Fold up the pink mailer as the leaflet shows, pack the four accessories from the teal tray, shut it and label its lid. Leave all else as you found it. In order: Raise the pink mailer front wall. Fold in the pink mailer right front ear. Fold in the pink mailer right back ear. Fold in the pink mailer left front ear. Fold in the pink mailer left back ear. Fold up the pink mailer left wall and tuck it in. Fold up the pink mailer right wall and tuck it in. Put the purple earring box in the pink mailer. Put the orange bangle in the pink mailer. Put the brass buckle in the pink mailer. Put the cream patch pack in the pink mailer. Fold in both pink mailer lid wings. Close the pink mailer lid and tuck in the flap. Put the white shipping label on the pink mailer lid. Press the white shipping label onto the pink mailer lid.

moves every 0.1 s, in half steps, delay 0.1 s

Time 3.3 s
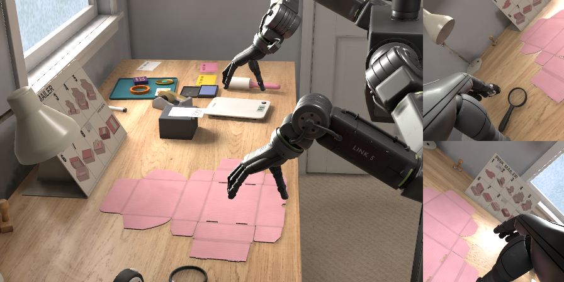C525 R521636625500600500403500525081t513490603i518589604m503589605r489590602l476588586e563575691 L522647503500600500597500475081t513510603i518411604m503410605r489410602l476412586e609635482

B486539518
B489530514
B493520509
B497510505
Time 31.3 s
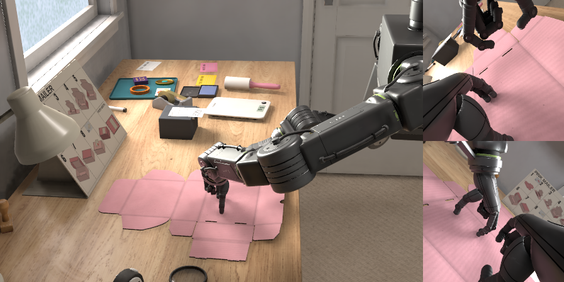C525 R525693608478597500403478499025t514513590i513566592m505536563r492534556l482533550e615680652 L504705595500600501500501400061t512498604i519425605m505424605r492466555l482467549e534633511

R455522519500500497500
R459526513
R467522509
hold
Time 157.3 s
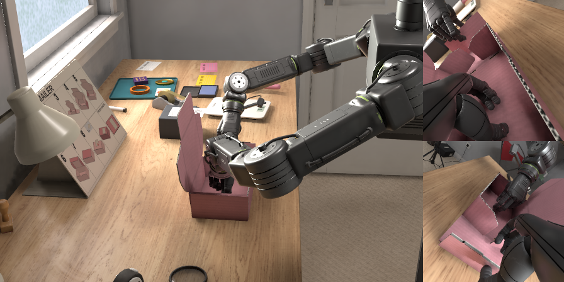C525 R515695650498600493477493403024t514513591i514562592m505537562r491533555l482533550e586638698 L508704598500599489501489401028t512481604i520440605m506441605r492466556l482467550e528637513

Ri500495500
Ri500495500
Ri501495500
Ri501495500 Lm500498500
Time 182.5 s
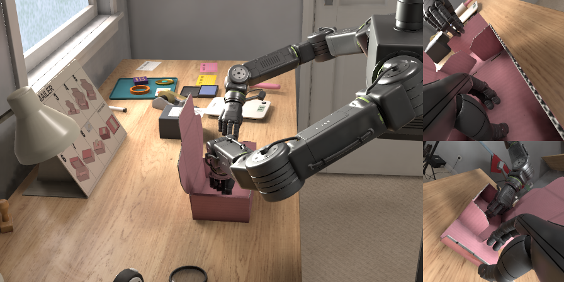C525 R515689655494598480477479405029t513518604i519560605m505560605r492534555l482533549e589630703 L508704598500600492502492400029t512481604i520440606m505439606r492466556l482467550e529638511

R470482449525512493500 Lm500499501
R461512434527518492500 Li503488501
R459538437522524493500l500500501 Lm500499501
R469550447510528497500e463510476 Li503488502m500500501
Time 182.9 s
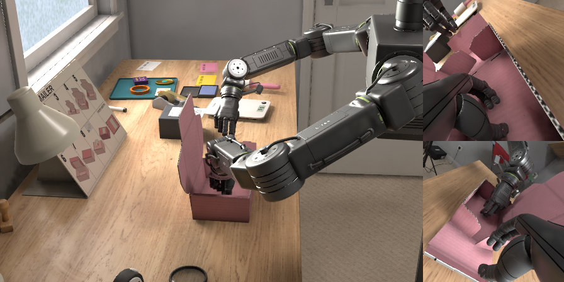C525 R512685650497600491471490405029t513518604i519560605m505560605r492534555l482533549e584627702 L508704598500600492502492400030t512481604i520440605m505439605r492466556l482467550e529638511

R479548453499532502500
R493534451490534508500
R504520446485536511500
R506510450482538512500 Lm500500501
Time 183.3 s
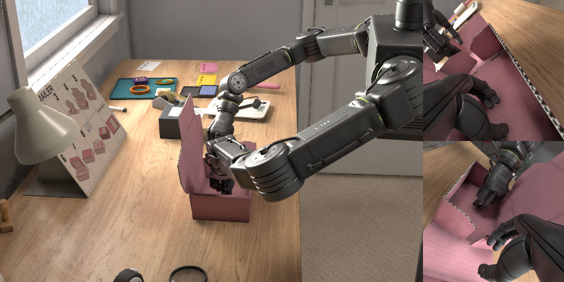C525 R507692642497600494455493411029t513518604i519560605m505560605r492534555l482533550e580629699 L508704598500600492502492400029t512481604i520440605m505439605r492466556l482467550e529638511

R506506457481540513500 Li503488502m501501502
R504506463482542515500
R501504464482542515500
R499504463482542515500 Lm500501501
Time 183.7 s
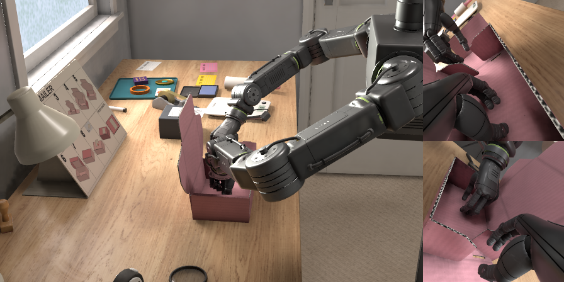C525 R508694635489599487440483422029t513518604i519560605m505560605r492534555l482533550e583631700 L508704598500600492502492400029t512481604i520440605m505439605r492466556l482467550e529638511

R496504463485542514500
R493504468487544515500
R488504472490546518500
R486506475490546518500 Lm500501501
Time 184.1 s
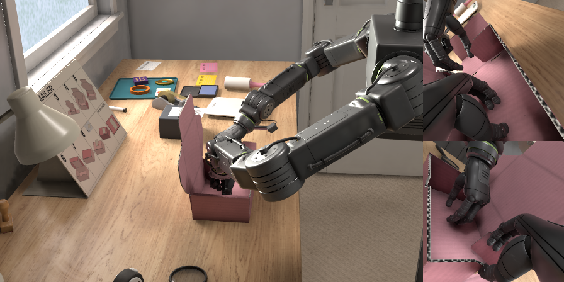C525 R507694628476595482423470443029t512519604i519560605m505560605r492534555l482533550e588642698 L508704598499600492502492400029t512481604i520440605m505439605r492466556l482467550e529638511

R484506477493548517500
R483506478494548515500m500501499
R482508480497548515500
R481508482497548515500m500502500 Li502487502
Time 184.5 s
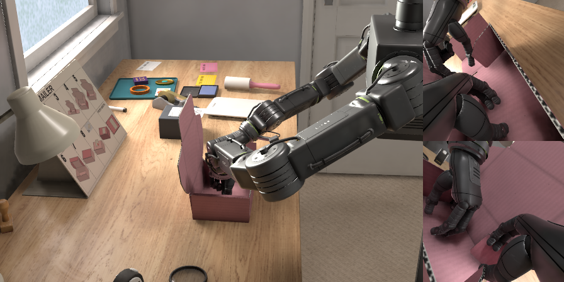C525 R504695624463592485415460466029t513519604i519560605m505559605r492534555l482533550e595658688 L508704598499600492502492400029t512481604i520440605m505439605r492466556l482467550e529638511

R483508483497548515500e523572411
R482508485498544513500e517560414 Li502487501m500502500
R480508486499538512500
R484508491
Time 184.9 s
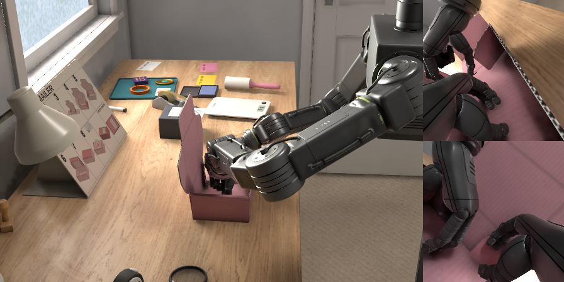C525 R501695621453588494413453490029t513519604i519560605m505560605r492534555l482533550e599670675 L508704598500600492502492400029t512481604i520440606m505440606r492466556l482467550e529638511

R491506496500514503500
Rm500504501
R494506501501502498500m500505502
Lm500499500
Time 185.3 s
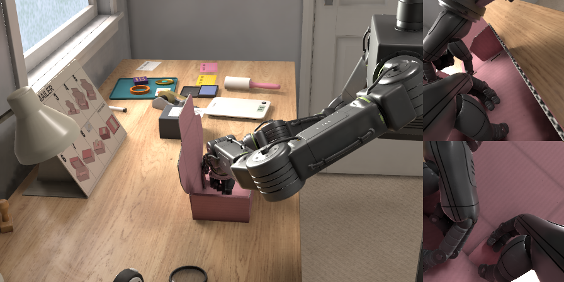C525 R499695620449586499414449499028t513519604i519560605m505557604r492534555l482533550e600674668 L508704597500600492502492400029t512481604i520439605m505441606r492466556l482467550e529638511

Rm501506502 Li503489501
hold
Rm501507502
R494506501m501508502
R490506500m500508502
R493504503501492496500m500509502 Li503490502m500498500
R503502510501478491500
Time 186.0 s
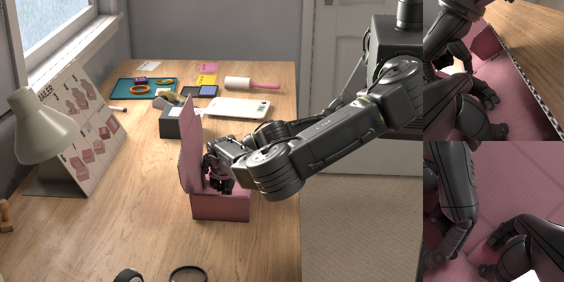C525 R499695620449586499414449499027t513519604i519560605m505557605r492534555l482533550e600674668 L508704597500600492502492400029t512481604i520439605m505441605r492466556l482467550e529638511

R515498518502464487500m501510502
R521492522504456483500m501510502
R524490524504454483500 Lm500501500
R523488526505454482500
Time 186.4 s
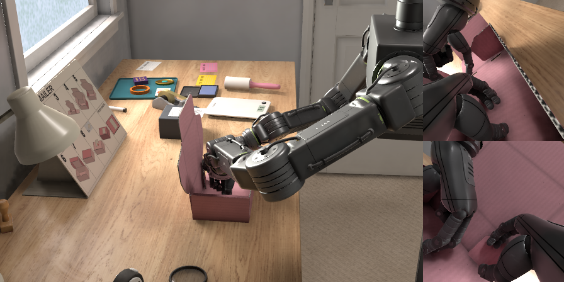C525 R501695621454588493413453485031t513519604i519560605m506565606r492534555l482533550e599668677 L508704598500600492502492400029t512481604i520440605m505439605r492466556l482467550e529638511

R518486527507454483500m499500500
R515484528507454483500m499498500 Li503490502
R512484528507454483500m499497499
R511486530507456483500m500497499
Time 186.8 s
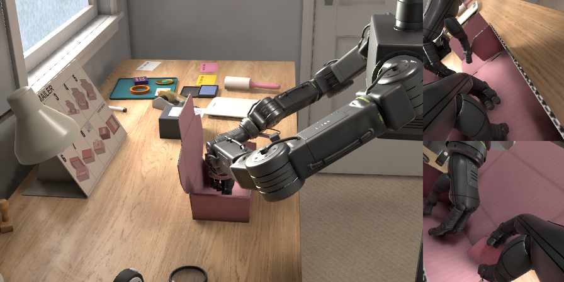C525 R505693625466593485417463458032t513518604i519560605m505565607r492534555l482533550e594655691 L508704598500600492502492400028t512481604i520440605m505440605r492466556l482467550e529638511

R509482533509456484500m500497499
R510478539509456487500m500497499 Li502489501
R510474541509456487500
R508472545510456490500e471406524
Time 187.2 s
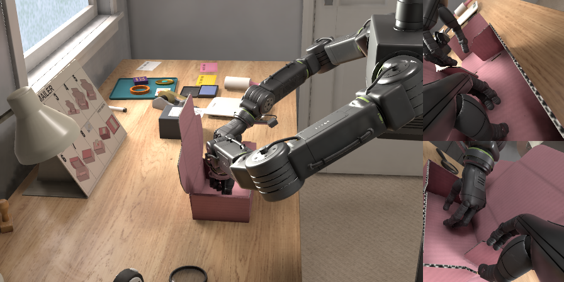C525 R508690630478596482428472436030t513518604i519560605m505561605r492534555l482533550e588638699 L508704598500600492502492400028t512481604i520440605m505440605r492466556l482467550e529638511

R508470545510456490500e480430515
R508470545510454490500e487456508
R509472546509456491500
R513476551503458495500 Lm500499500
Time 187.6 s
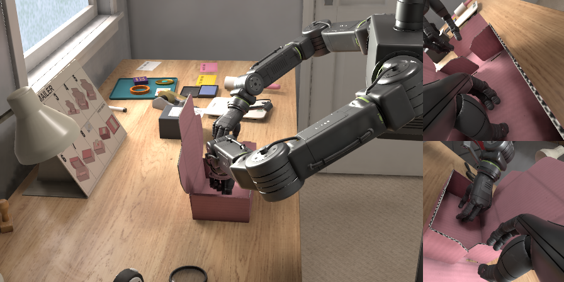C525 R510686637488598484445480419029t513518604i519560605m505560605r492534555l482533550e585625703 L508704598500600492502492400028t512481604i520440605m505440605r492466556l482467550e529638511

R519484567498460499500
R527496587493460500500
R530502597490462503500
R527504590490466503500
